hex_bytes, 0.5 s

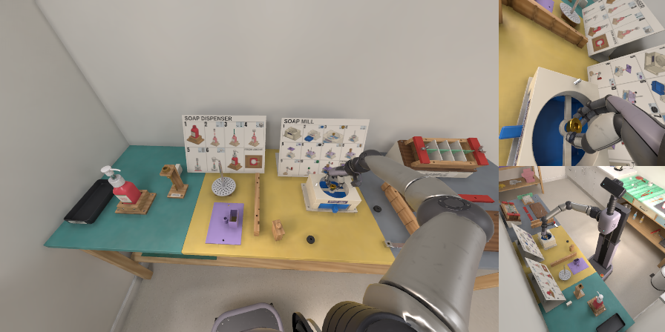R 370 589 449, 16 98 -14, -67 22 71, 18, tips 13 23 104, 20 54 105, 6 53 106, -9 37 47. Base. Head -12 46. Camera 682, 0 72 70, 100 0 0

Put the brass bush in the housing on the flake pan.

803825842800800800F4F800800800800800800800800800800800800800800800800800
